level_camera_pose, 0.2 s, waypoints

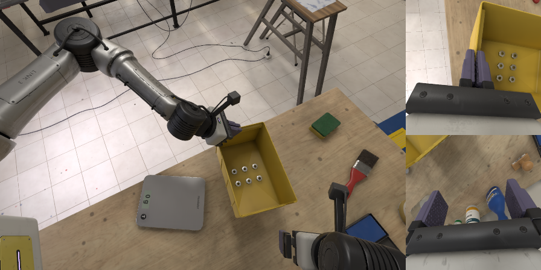R 192 472 -15, 8 99 14, 99 -7 -11, 94. L 65 537 280, 73 66 18, 24 0 -97, 3. Camera 724, -4 89 44, 100 5 0
R548618246508599514599493489094 L516634320573566518524500403003

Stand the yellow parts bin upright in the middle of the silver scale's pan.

R548618246508599513599493489094 L491634313576565498498499400000
